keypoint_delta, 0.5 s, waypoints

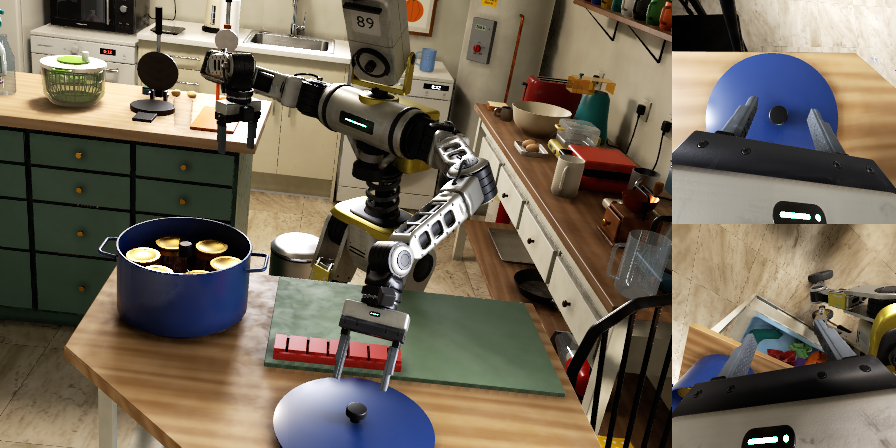R -191 585 1813, 1 100 1, 72 -1 69, 81. L 124 710 1026, -16 81 -56, -96 0 27, 70. Base. Camera 817, 5 39 92, 99 -12 0

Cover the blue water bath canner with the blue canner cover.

R500500500 L501563500501503503501503503 B500500500
